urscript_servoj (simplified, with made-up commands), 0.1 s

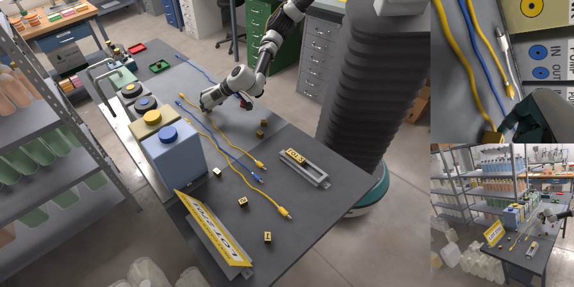R joints -5 43 75 -10 -69 40, 295 -674 26, -46 -45 -77, 70 -72 0, 14, tips 15 25 124, 15 66 126, 7 43 74, -10 40 66, -21 39 60. Torso joints 443. Base. Camera 1044 -369 685, -62 -26 -74, -24 96 -14
servoj([-0.0871, 0.7505, 1.3134, -0.1786, -1.2103, 0.7028])
rq_move(217)
set_thumb([0.015, 0.025, 0.124])
set_index([0.015, 0.066, 0.126])
set_middle([0.007, 0.043, 0.074])
set_ring([-0.010, 0.040, 0.066])
set_little([-0.021, 0.039, 0.060])
set_torso([0.443])
set_base([0.000, 0.000, 0.0000])

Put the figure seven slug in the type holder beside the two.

servoj([-0.0852, 0.7483, 1.3094, -0.1816, -1.2072, 0.7026])
rq_move(234)
set_thumb([0.016, 0.029, 0.124])
set_index([0.016, 0.060, 0.126])
set_little([-0.021, 0.039, 0.059])
set_base([0.000, 0.000, 0.0001])
